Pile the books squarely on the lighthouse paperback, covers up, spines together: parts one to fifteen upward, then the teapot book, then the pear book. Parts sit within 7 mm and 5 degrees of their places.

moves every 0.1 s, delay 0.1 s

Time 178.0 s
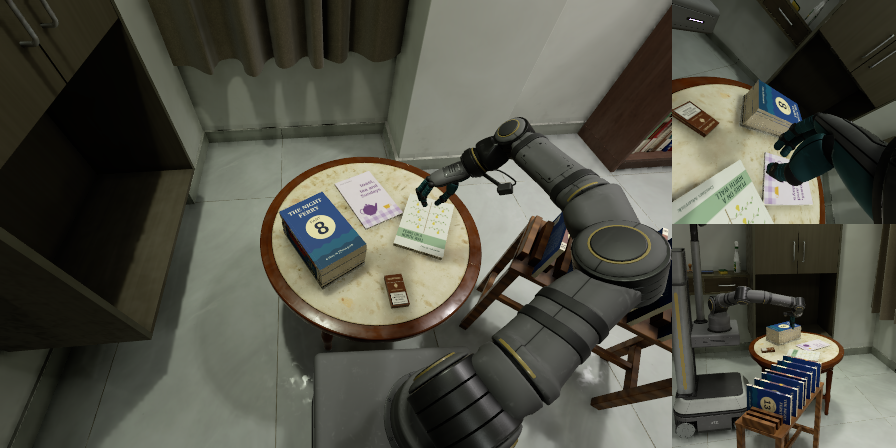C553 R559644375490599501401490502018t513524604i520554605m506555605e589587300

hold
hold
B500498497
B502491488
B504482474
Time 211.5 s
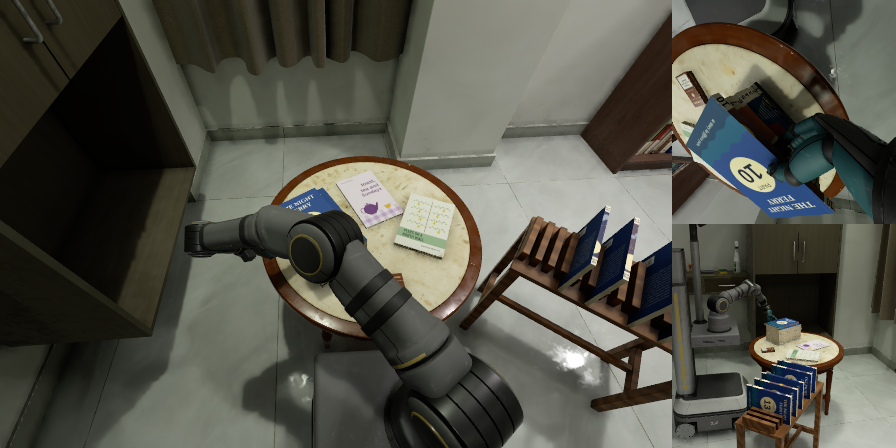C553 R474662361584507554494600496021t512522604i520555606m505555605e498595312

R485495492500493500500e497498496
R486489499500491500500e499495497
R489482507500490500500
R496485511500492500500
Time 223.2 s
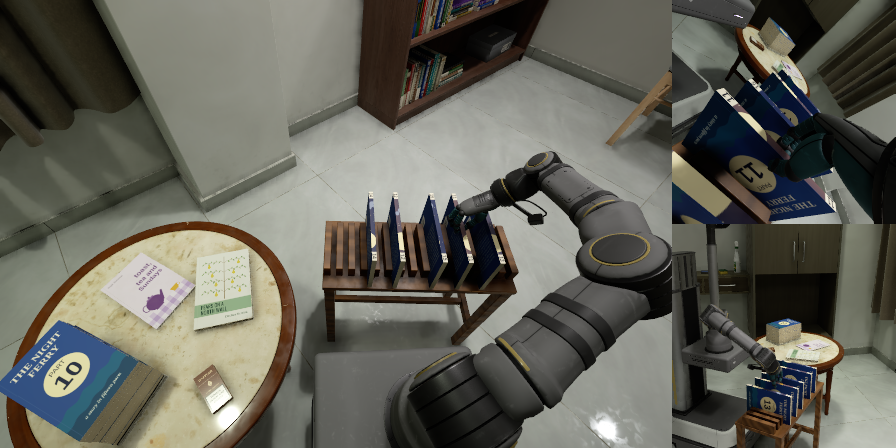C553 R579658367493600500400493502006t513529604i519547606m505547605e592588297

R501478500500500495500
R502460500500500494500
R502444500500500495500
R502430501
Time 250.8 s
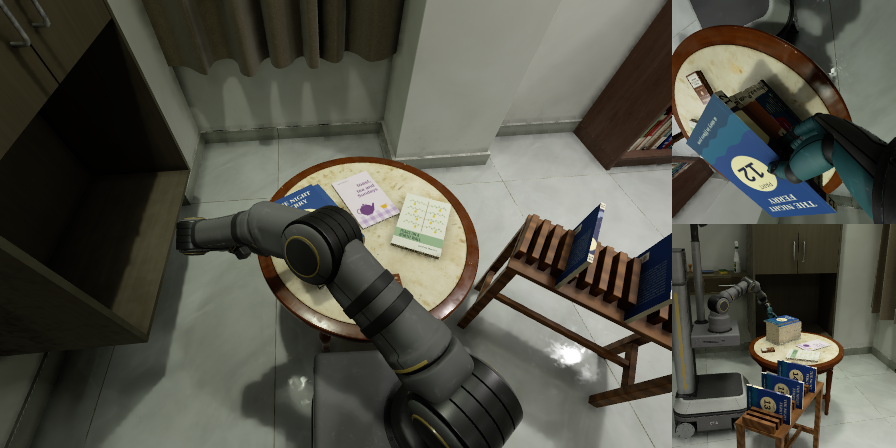C553 R474656359584507554494600496011t512526604i520549605m505549605e498589310

R494500495500499500500t500496499i500507500m500506500
R490499492500497500500t501495500i500507500m500506500
R487498490500495500500i500505500
R486495490500493500500t501499501
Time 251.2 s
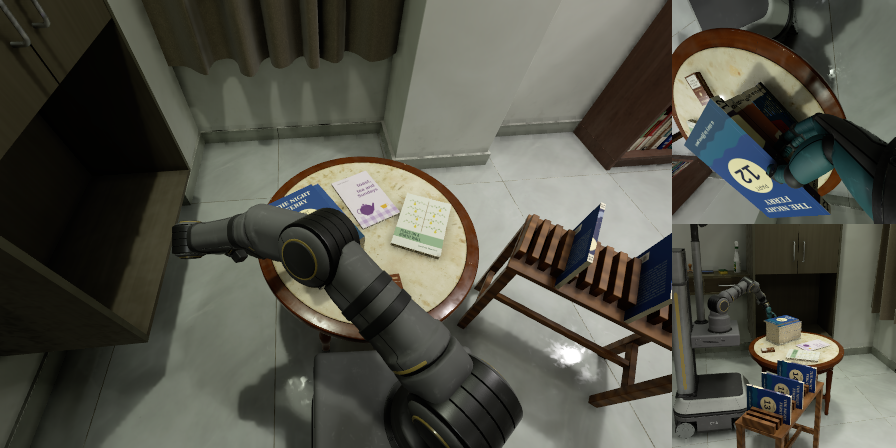C553 R472656358583507556495600496021t512522604i519555605m505555605e497590309

R489489494500491500500
R494483499500490500500e506485498
R500485504500492500500
R505491507500495500500
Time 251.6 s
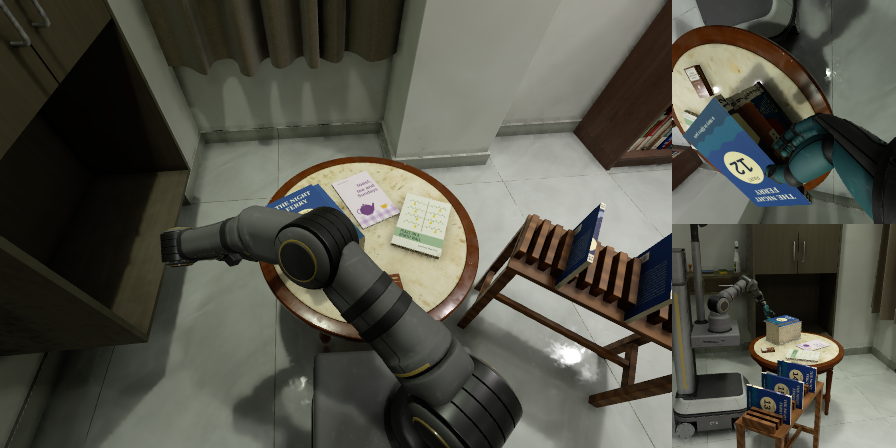C553 R468652357576507565495600496022t513522605i519557605m505556605e497586307

R506497506
R506499505m500501501
R505500503
R504499503i501500500
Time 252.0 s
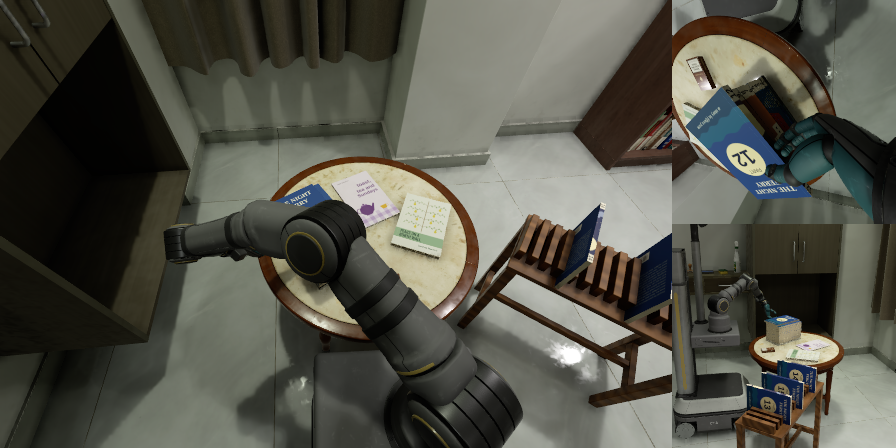C553 R470651358575506566495600496023t513522605i519557605m505557606e499584308

R504499502
R504499502
R504500502
R504500503
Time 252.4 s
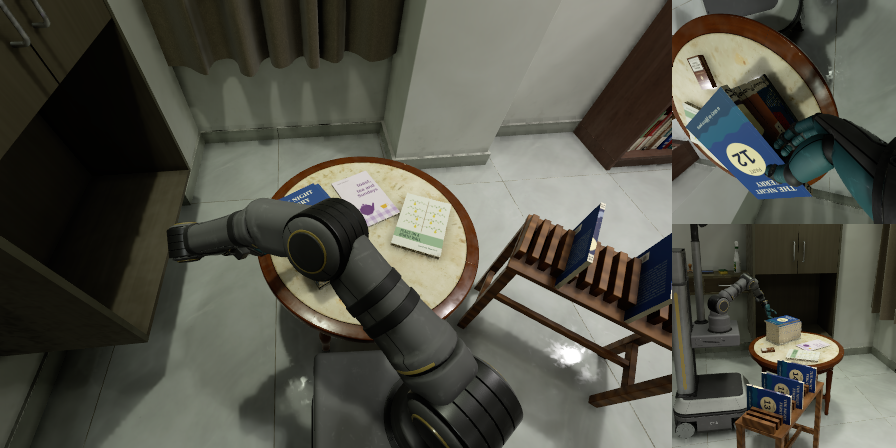C553 R471651359575506566495600496023t513522605i520556605m505557606e499584308

R504499503
R504499503
R504499502
R504500502
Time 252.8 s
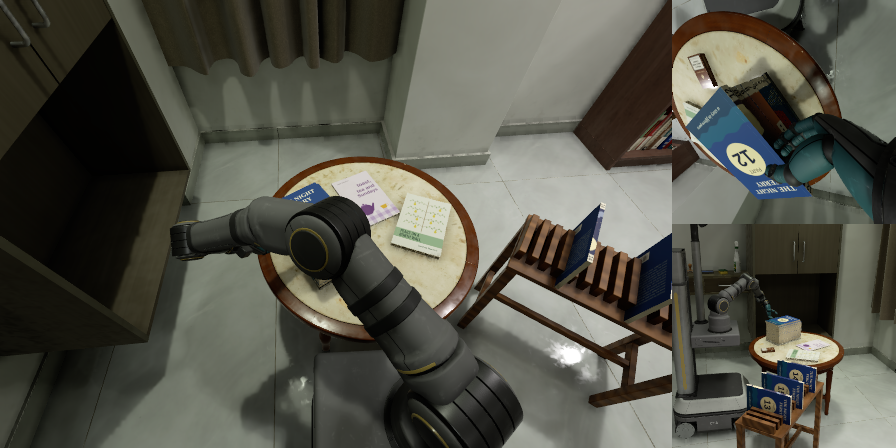C553 R472651360575506566495600496023t513522605i520557605m505557606e500583308

R504500502i499500500
R504500503
R504499503
R504499503
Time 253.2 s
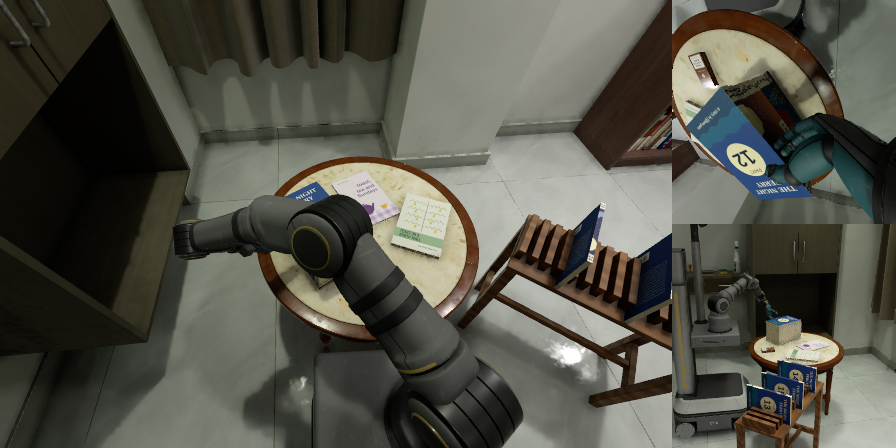C553 R473651361575506566495600496023t513522605i520556605m505557606e501583309

hold
hold
hold
R496496495t500501500m500499500
R491489490t500505499i500498500m500497499
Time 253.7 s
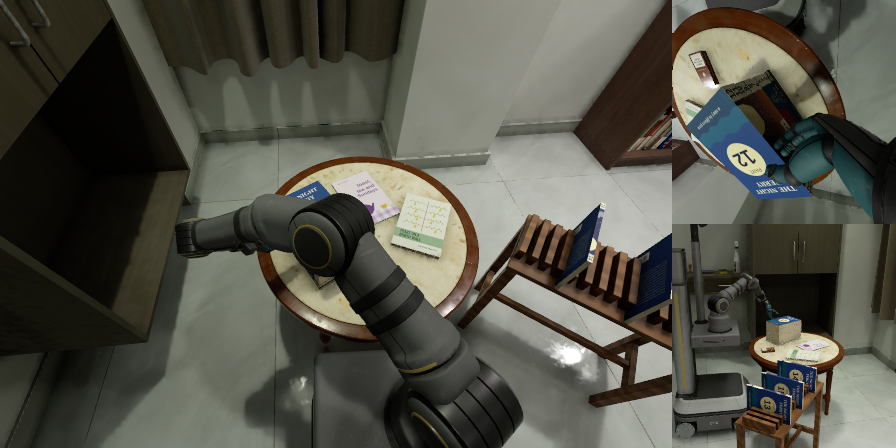C553 R473651361575506566495600496023t513522605i519557605m505557606e501582309

R490470489499500501500t501509498i500496499m500495498
R496453493498501501500t501511497i500495499m500495498
R515451502492505502500t500498500i501500500m500501500
R535462511485509503500
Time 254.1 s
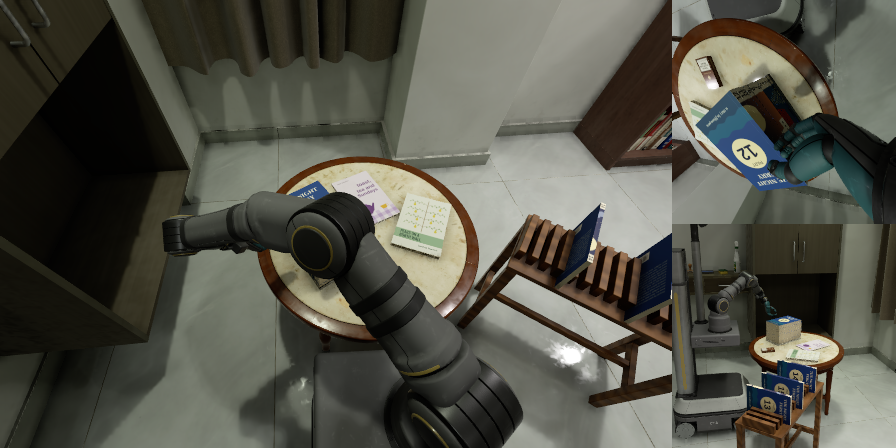C553 R471640358575508566494600494009t514531603i520553605m505552604e503576306

R550479517479513504500t499493502
R555492519476515505500m500501501
R556501517476515507500e536499520
R555505515477515509500e537501520
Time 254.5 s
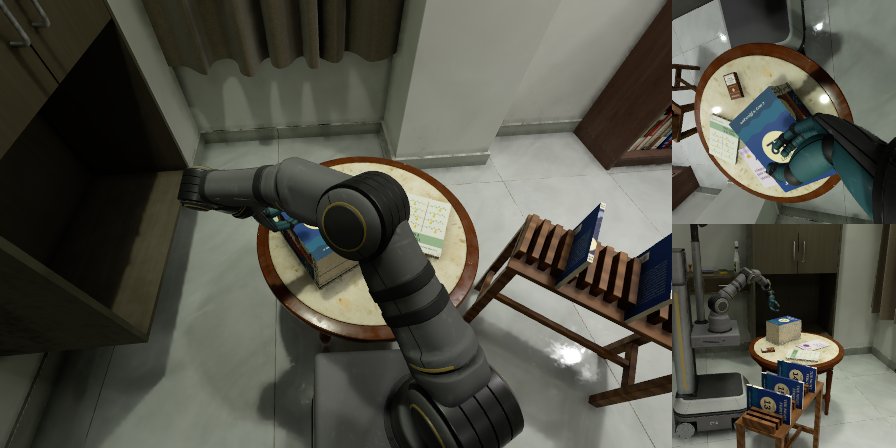C553 R484634362582523553489596475019t513524604i520555605m505555605e511572309

R554506513479514511500
R552506510480514513500
R550507508481514515500
R549507507482514517500
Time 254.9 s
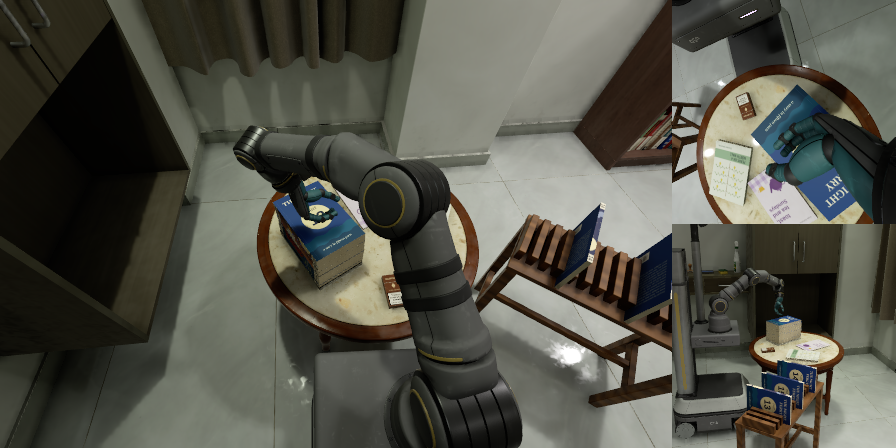C553 R503637366585544530472585455019t513523605i520555605m505555605e524572315

R547506506484513518500
R545505505486513519500
R543504505488513521500
R543504505490513522500
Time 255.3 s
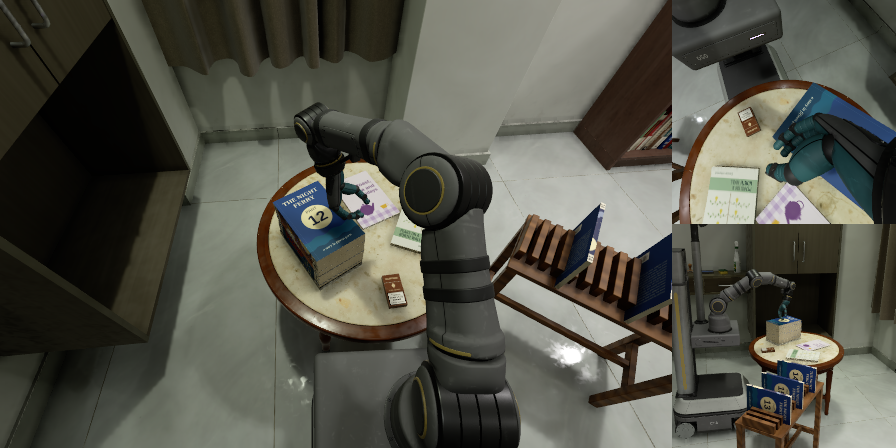C553 R520640367574567504445564446019t513523605i520555605m505555605e540573318

R542504504493513523500
R541503504495513523500
R540502504498513523500
R540502505500513523500
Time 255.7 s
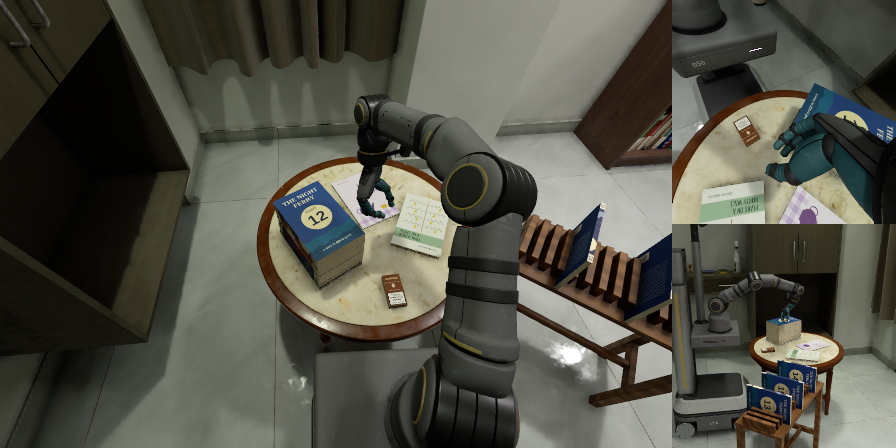C553 R532642368556582489425544450019t513523605i520555605m505555605e551574318

R541501505502513523500
R542501505504513523500
R543500505506513523500e542509484
R543501505508513522500
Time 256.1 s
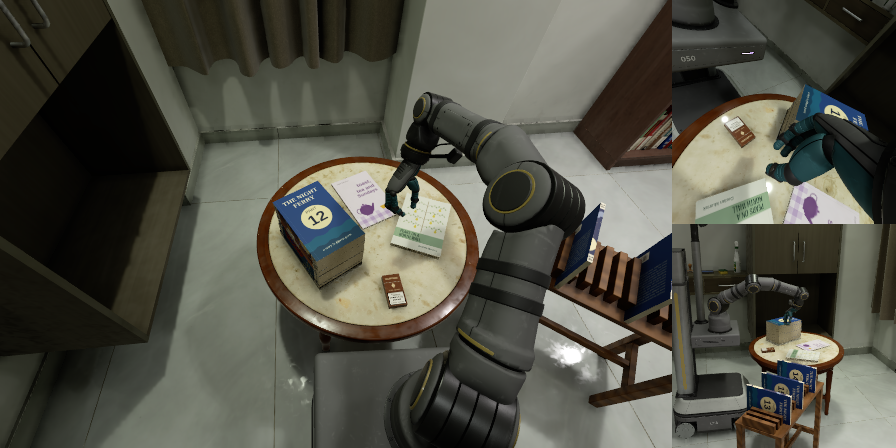C553 R545643369529594483409522464019t513523605i520555605m505555605e564576314

R545501505510514522500
R544501505511514520500
R537501504510512517500
R527501504508509512500
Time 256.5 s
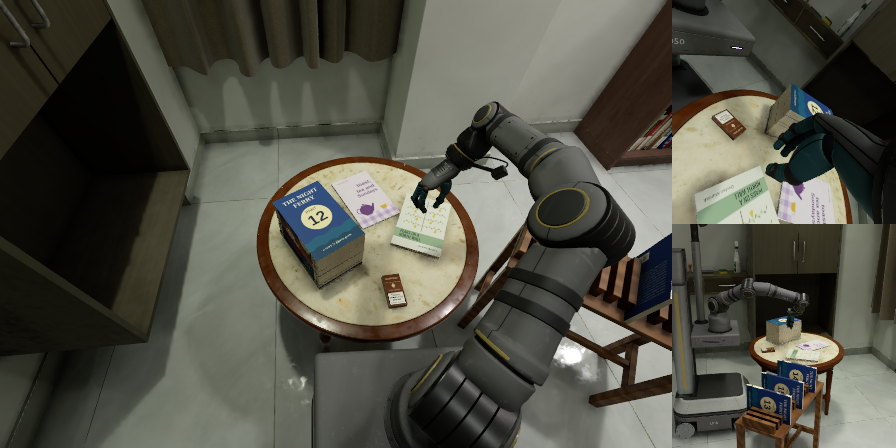C553 R560643371499600493402497482019t513523605i520555605m505555605e580580306

R516500502505505507500
hold
R502500500
hold
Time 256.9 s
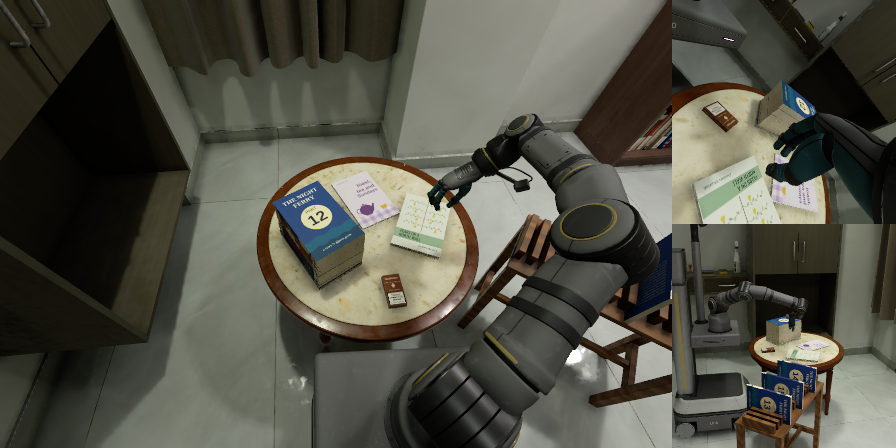C553 R565643372490599499401490488019t513523605i520555605m505555605e583582304

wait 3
R499500500
hold
R499500500
hold
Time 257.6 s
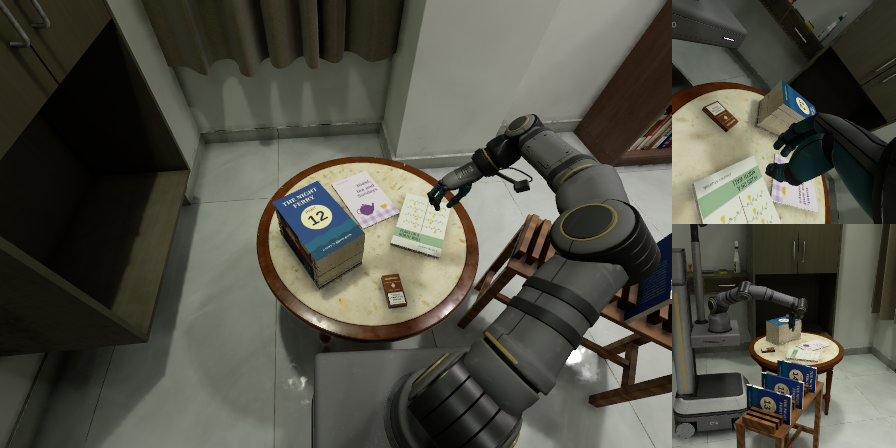C553 R565644372490599499401490487019t513523605i520555605m505555605e583581304

hold
B501498497
B502492489
R500500500 B504482477
B507472464
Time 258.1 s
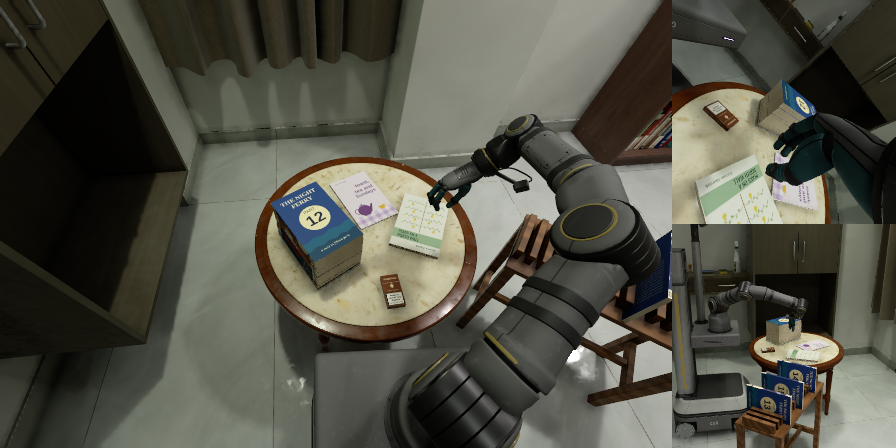C553 R565643372490600499401490487019t513523605i520555605m505555605e585581304

B509463452
B511456442
B511450433
B512444427
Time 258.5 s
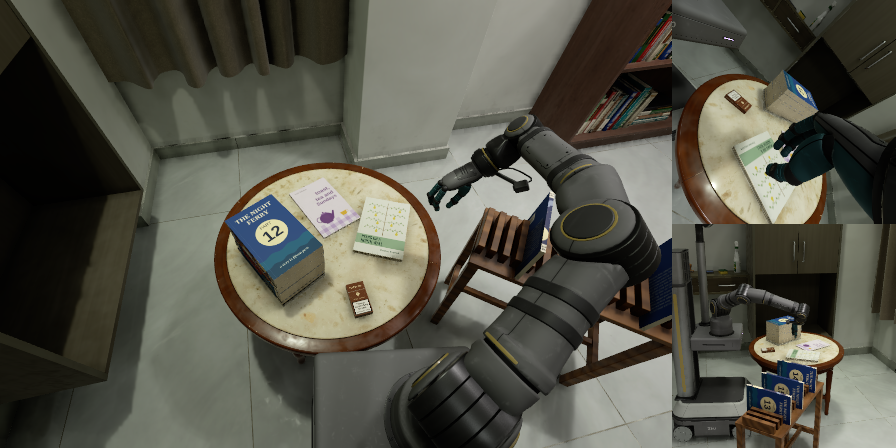C553 R565643372490599499401490488019t513523605i520555605m505555605e587581304

B512440422
B513438419
B513438418
B513440420
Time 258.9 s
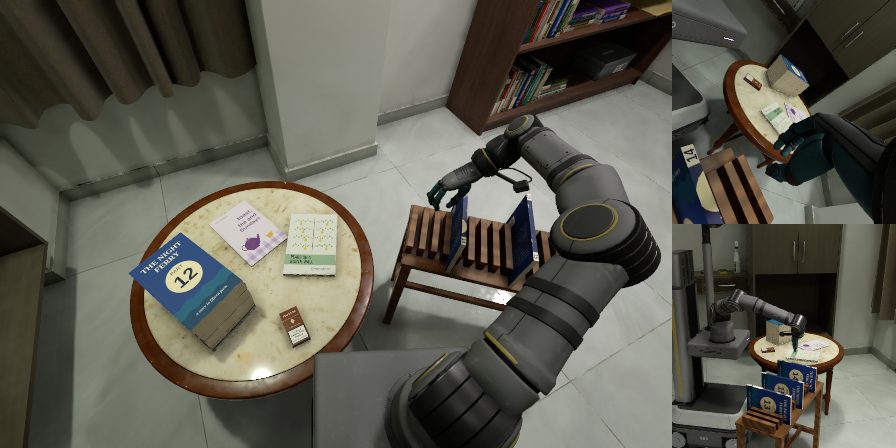C553 R565644372490599499401490488019t513523605i520555605m505555605e588581304

B512443425
B511447431
B510453438
B509460447
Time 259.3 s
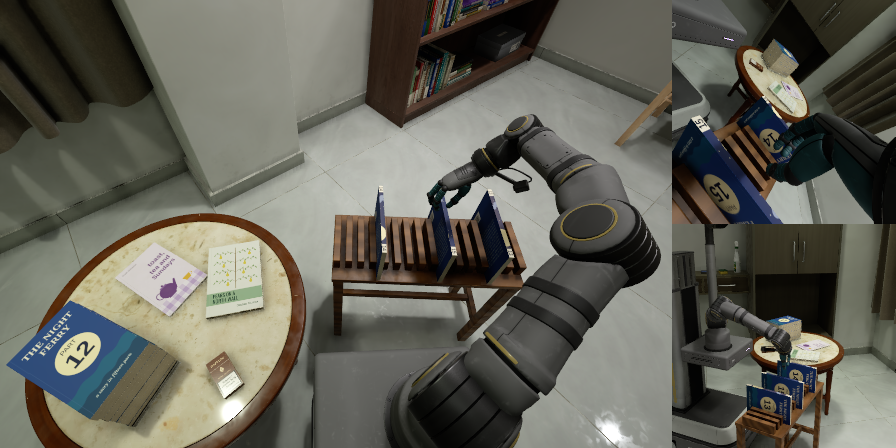C553 R565644372490599499401490487019t513523605i520555605m505555605e583581304

B508469458
B506478470
B503488483
hold
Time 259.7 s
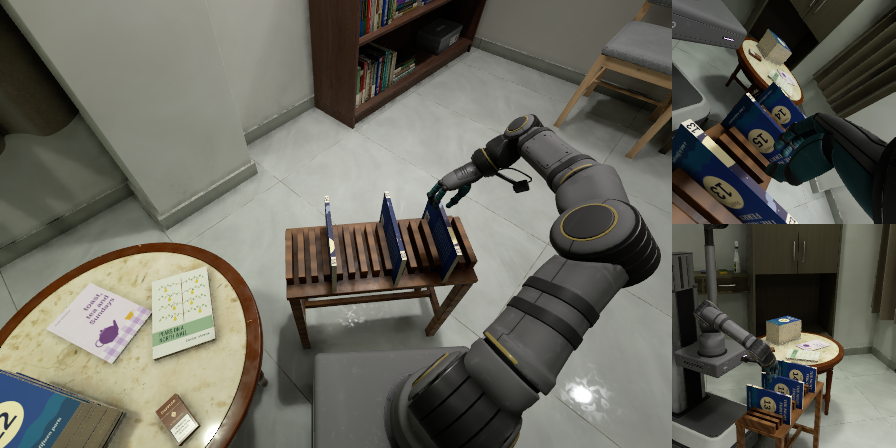C553 R565644372490599499401490487019t513523605i520555605m505555605e583581304

hold
hold
hold
hold
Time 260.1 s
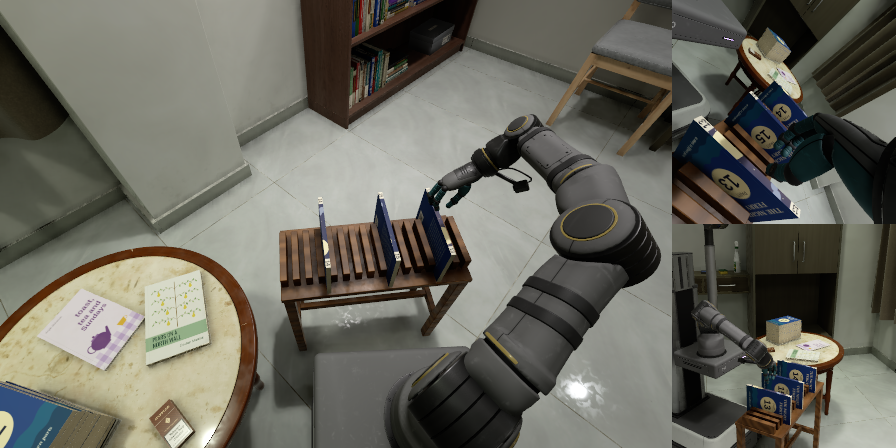C553 R565644372490599499401490487019t513523605i520555605m505555605e583581304

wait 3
R500510499
R501521499
R501530498
R501533499
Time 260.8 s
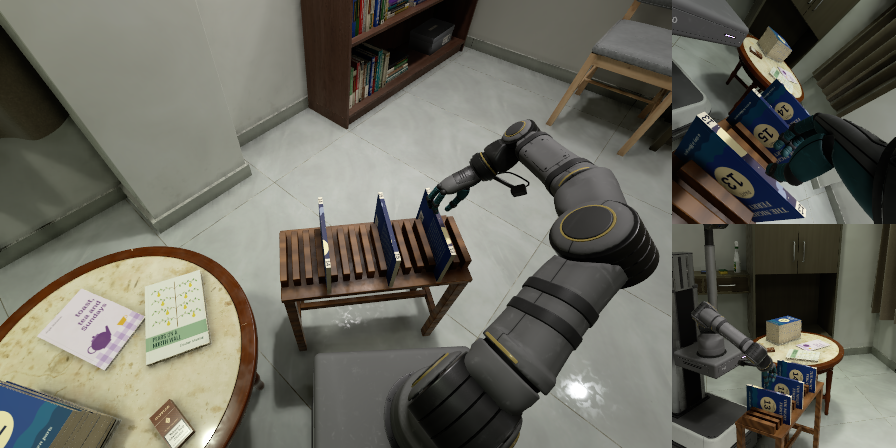C553 R565649372490599499401490488019t513523605i520555605m505555605e584583305

R501530499
R500525500
R500515500
hold
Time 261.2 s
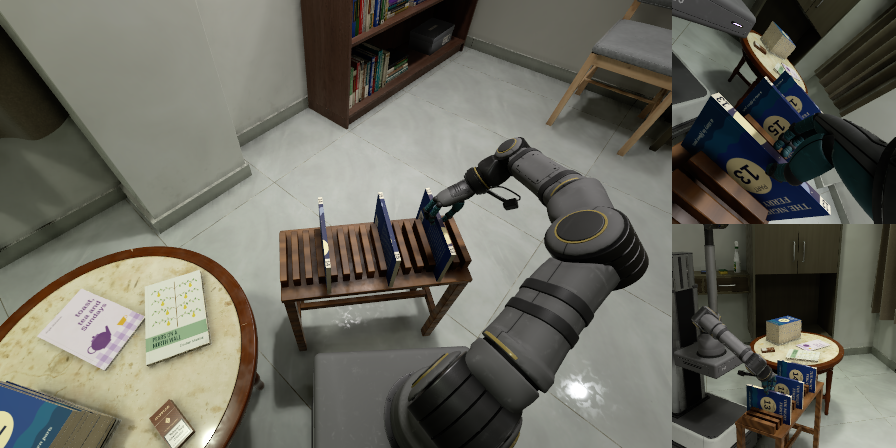C553 R565658372490599499401490487019t513523605i520555605m505555605e585587306

hold
hold
Rt500504500i500498500m500497500
R499500500500500499500t500506500i500496500m500495500
Rt500506500i500495500m500495500
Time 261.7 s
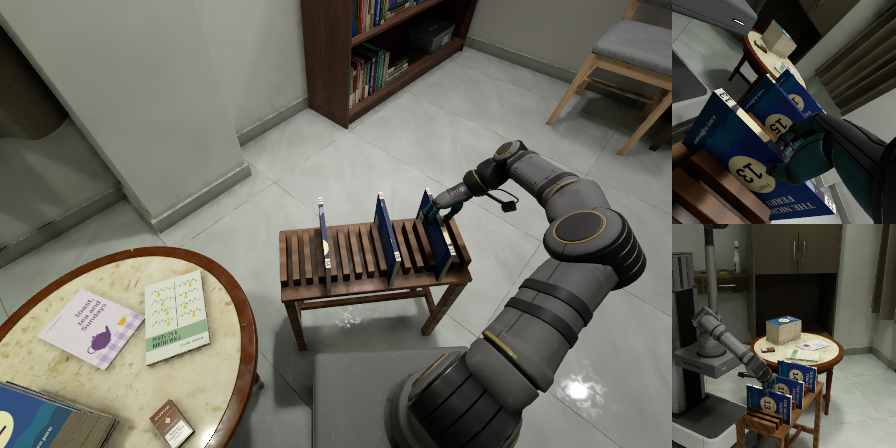C553 R565659372490599499401490488014t513526605i520553605m505553606e585588306

R498500499500500498500t500506500i500495500m500495500
Rt500500499i500495500m500495500
R498499500t500502499i499498500m500499499
R499500500500501499500t501510497i499497499m500496498
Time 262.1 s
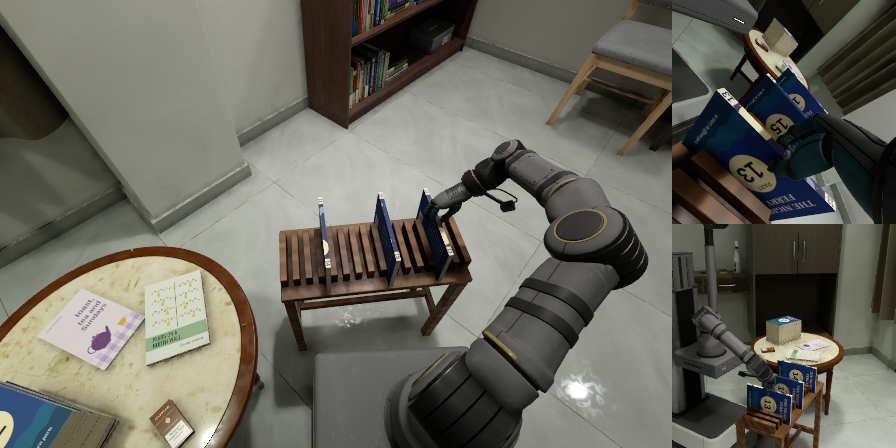C553 R565659372492600499401492487009t513527605i521549606m505548606e584587306

Rt502520493i498494497m500494496
R499498500t503524490i498491496m499491495
R499495500500500499500t503522491m499490495
R500487500500500497500i498490496
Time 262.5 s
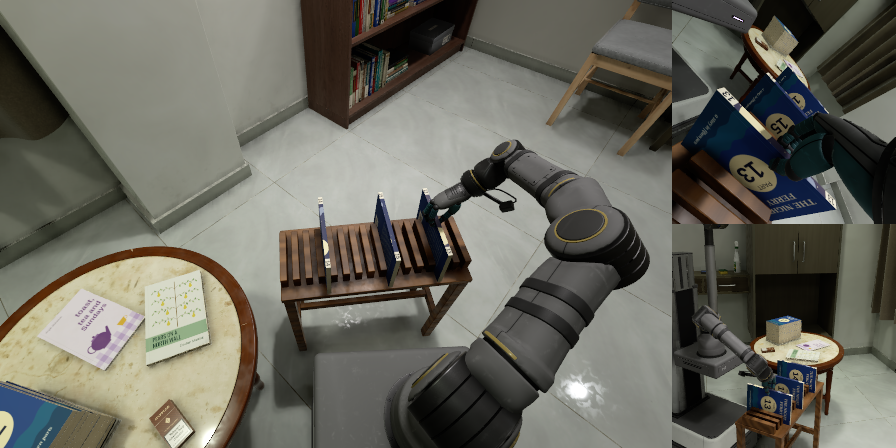C553 R564658372493600499401493488006t513531604i520549605m505549605e584586306

R502476500501500495500
R502456500501500494500
R502438500501500495500
R501424501
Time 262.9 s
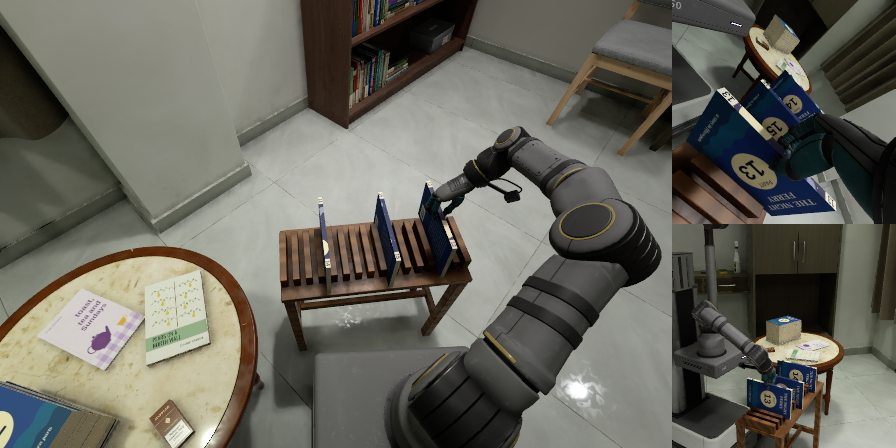C553 R565646372499600500401499488006t513531604i519549605m505549605e582578303

R499419501500499498500
R490425505500498496500
R478438510501496492500
R466459517502494488500
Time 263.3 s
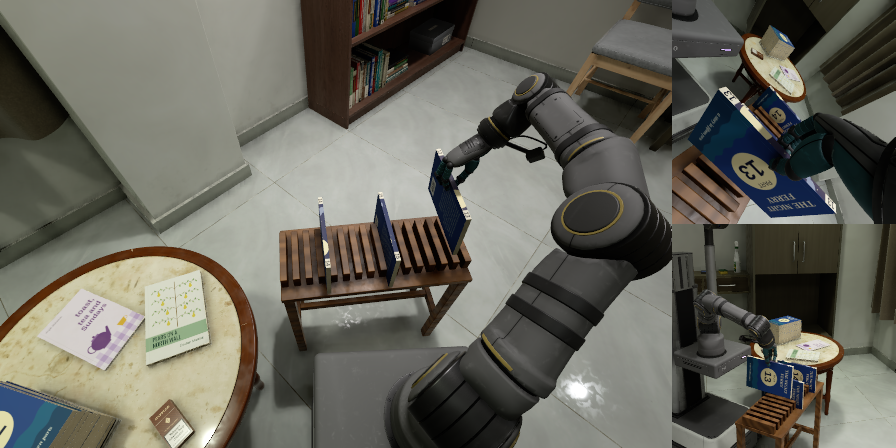C553 R563621373504600501401504486006t513530604i519549605m505549605e575570302

R458478521503492485500
R454492522504491483500
R453498521504492482500t502521491
R452501519505493481500
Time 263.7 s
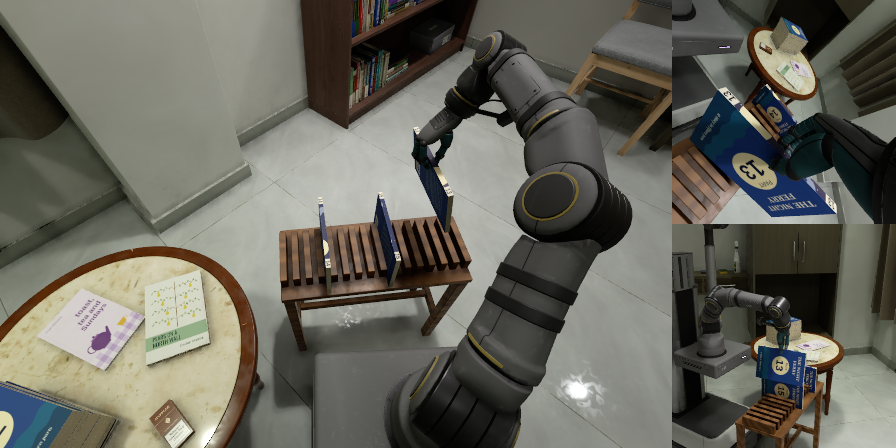C553 R551615379519598505405520478006t513530604i519549605m505548605e567569307

R452502517506494480500
R452503514506494479500
R452503511507495478500
R452504507508496477500
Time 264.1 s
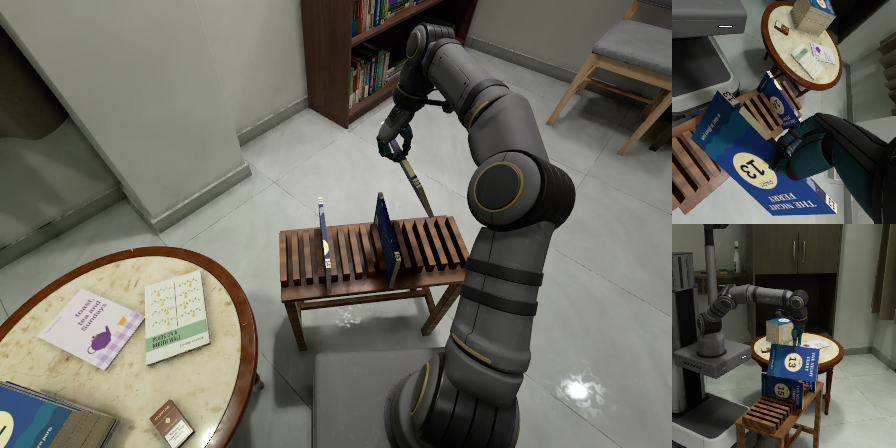C553 R533616386544589514416546473006t513530604i519549605m505548605e551569314

R452503503509497476500
R452502499509497475500
R452501494509497475500
R452500488509496475500
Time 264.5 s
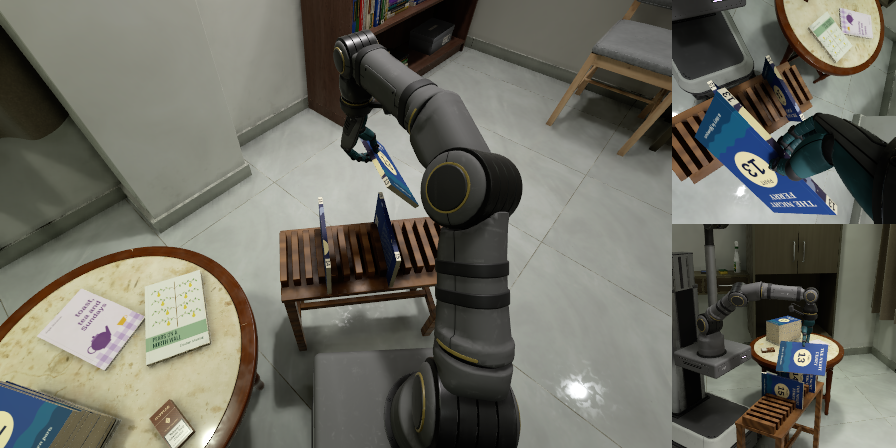C553 R520617387564573523431568476006t513530604i519549605m505548605e541568314

R451499483510496475500
R451499478510495476500
R450500473511494476500e462503491
R449502468511493477500
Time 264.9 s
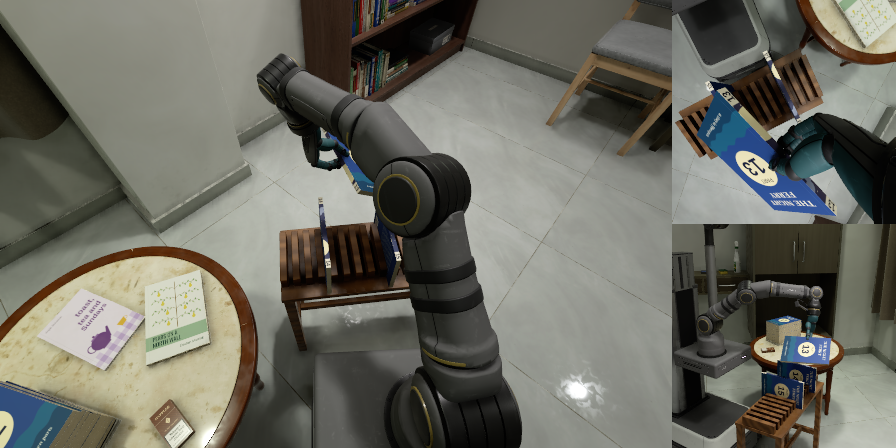C553 R502616380582545535458589483006t513530604i519549605m505548605e523568312

R448505464511491478500t501521491m500491496
R448509461510490480500
R450511460510489481500
R459510466508491484500
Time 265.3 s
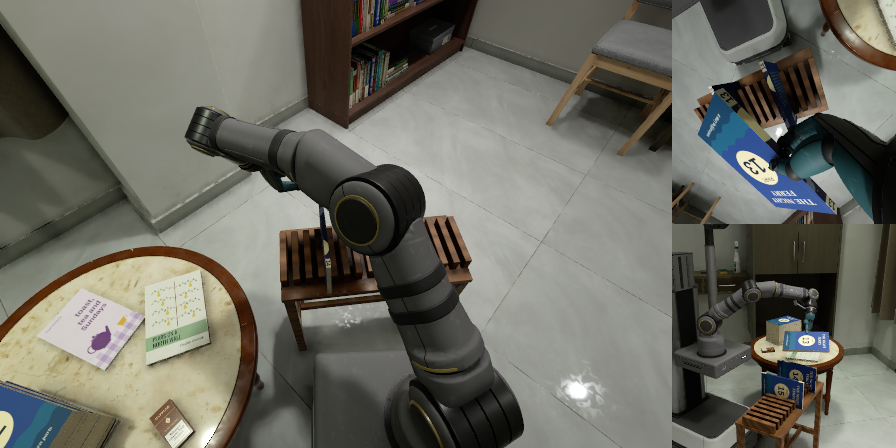C553 R486617370586522547481598490006t512530604i519548605m506548605e514570309

R469508474506493488500
R483504485504496494500
hold
hold
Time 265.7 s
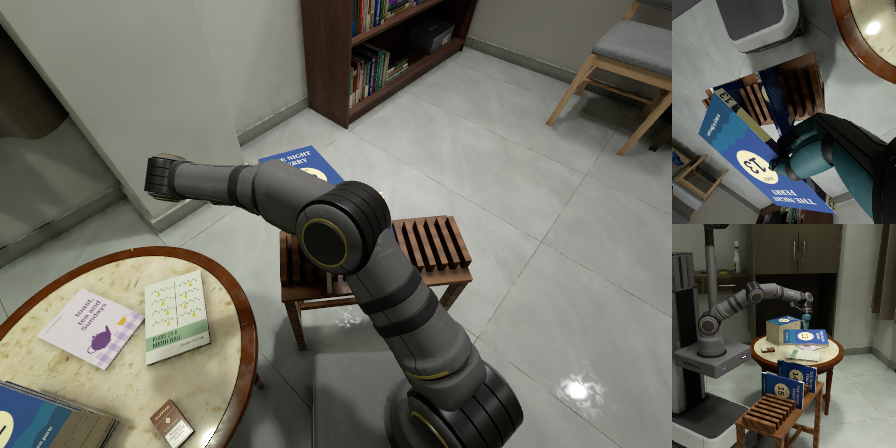C553 R475620361583507555494600496006t512530604i519548605m506548605e504573305

hold
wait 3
R502499500
hold
hold
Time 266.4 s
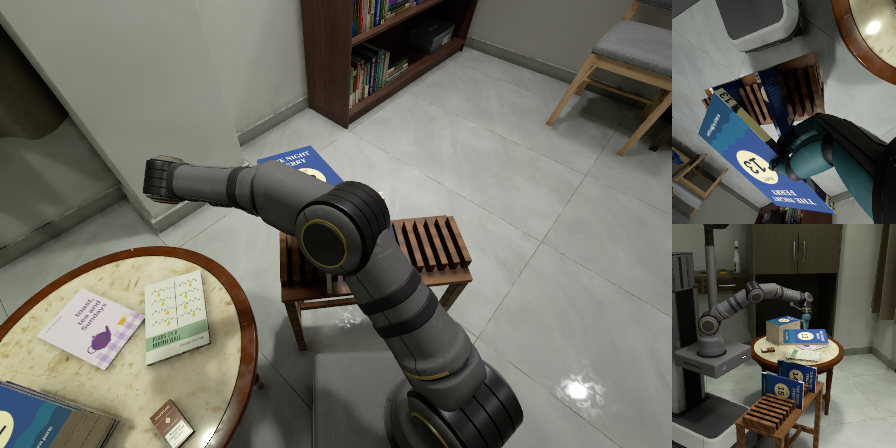C553 R476620361583507555494600496006t512530604i519548605m506548605e504573304

hold
hold
B499504506
B496512517
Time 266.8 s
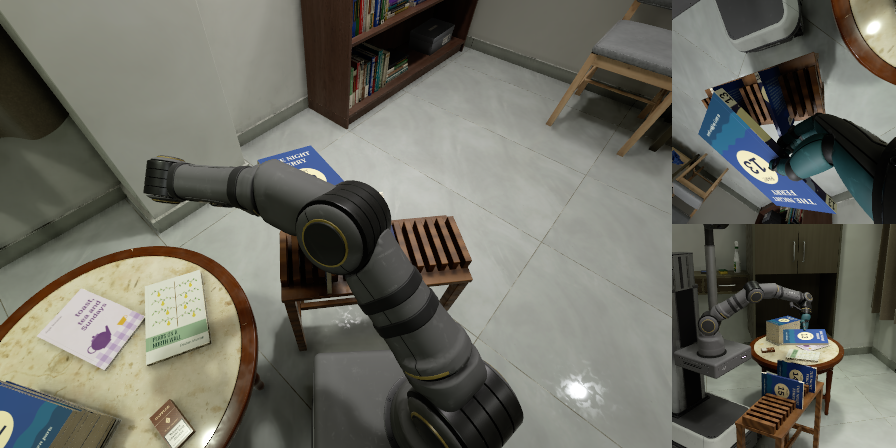C553 R476620361583507555494600496006t512530604i519548605m506548605e505573304

B493522530
R500499500500500499500 B490531541
R500499500 B488539552
B485545561
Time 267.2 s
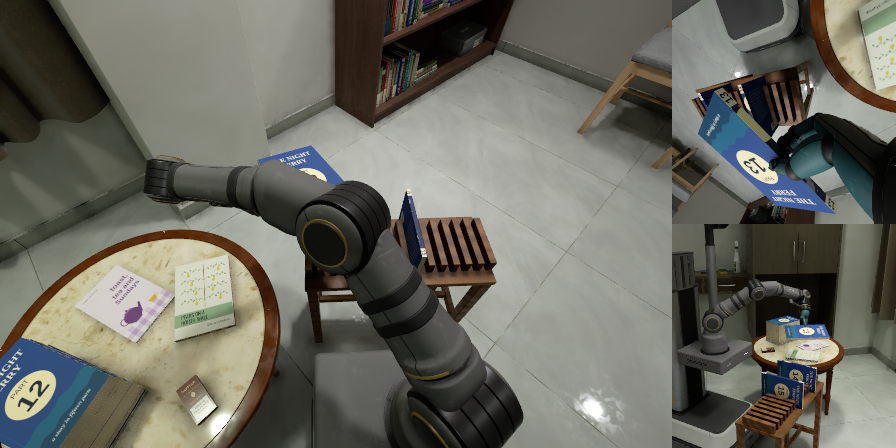C553 R476620362584507555494600496006t512530604i519548605m506548605e504573304

B483550569
B481554576
B479557580
B479559582
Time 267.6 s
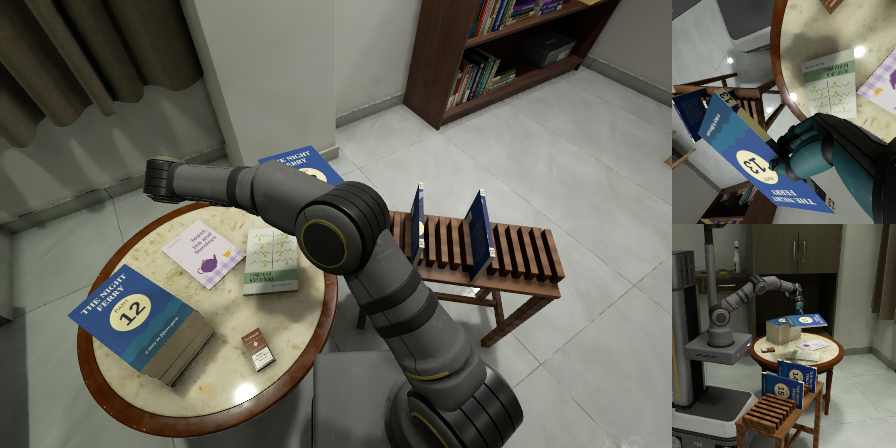C553 R476620361584507555494600496006t512530604i519548605m506548605e504573304

B479559581
B480557579
B480554575
B482550569
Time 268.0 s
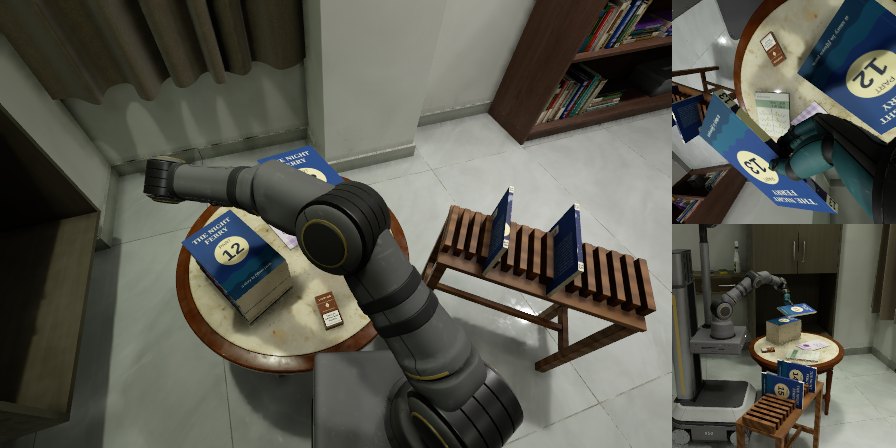C553 R476620362584507555494600496006t512530604i519548605m506548605e505573304

B485544561
Ri499492497 B488537552
B491530541
B493521529
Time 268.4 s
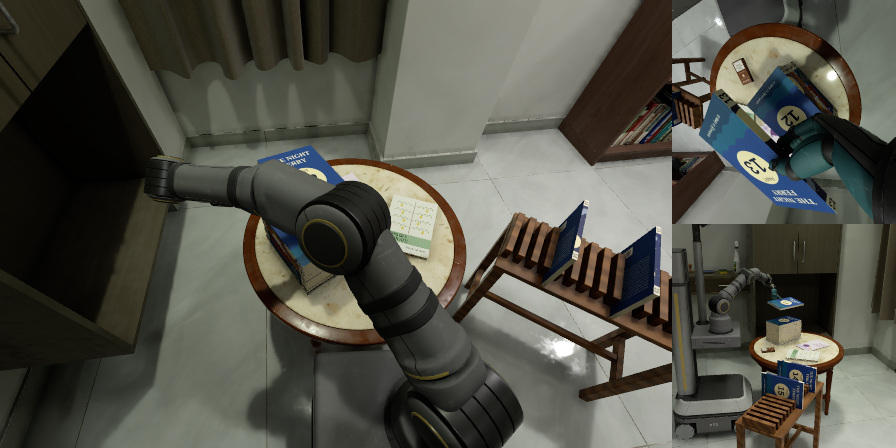C553 R476620362584507555494600496006t512530604i520548605m506548605e505573305

B496512517
hold
hold
hold
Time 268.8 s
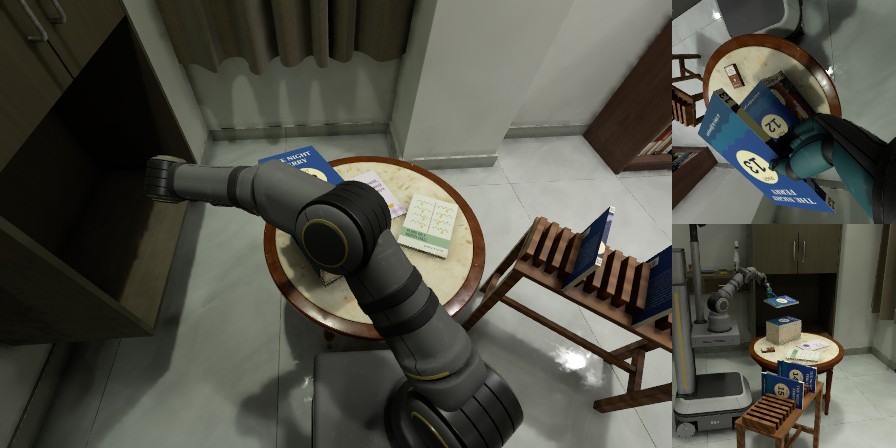C553 R476620362584507555494600496006t512530604i520548605m506548605e505573305

hold
hold
hold
hold
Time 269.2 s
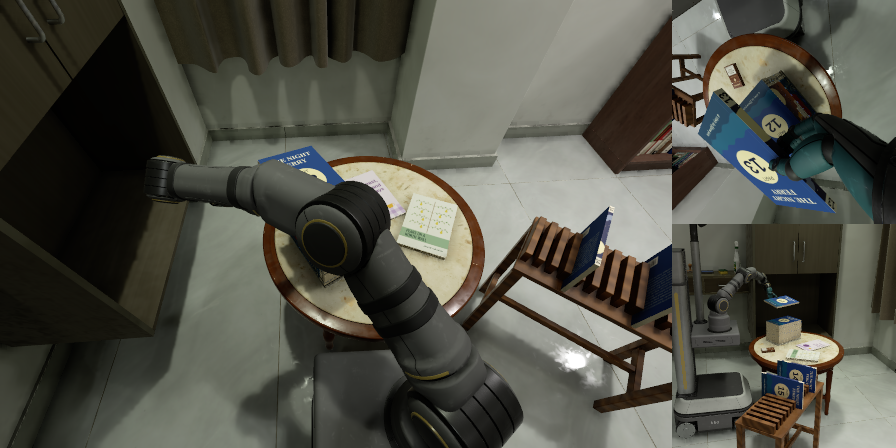C553 R476620362584507555494600496006t512530604i520548605m506548605e504573305

hold
R502508500
R503518501
R504536501500501500500
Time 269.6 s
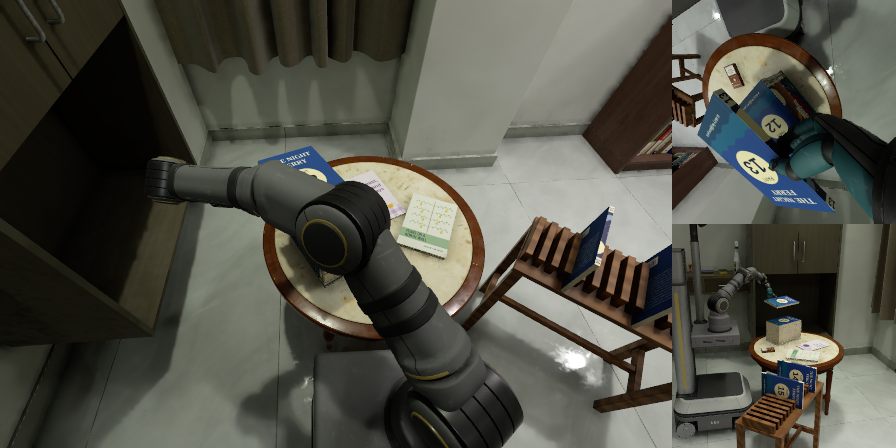C553 R476622362584507555494600496006t512530604i520548605m506548605e504573305

R505549501
R505556501
R505555501
R503547500
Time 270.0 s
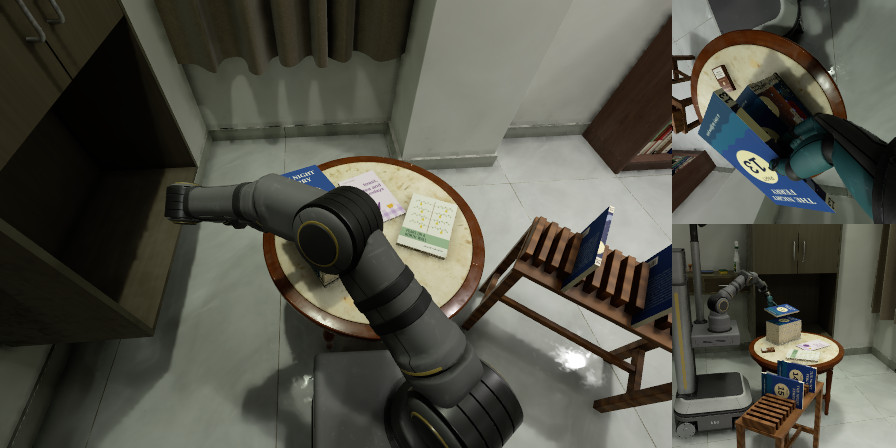C553 R477637362584507554494600496006t512530604i520548605m506548605e503577307

R502538500
R501529499
R500521499
R500513499
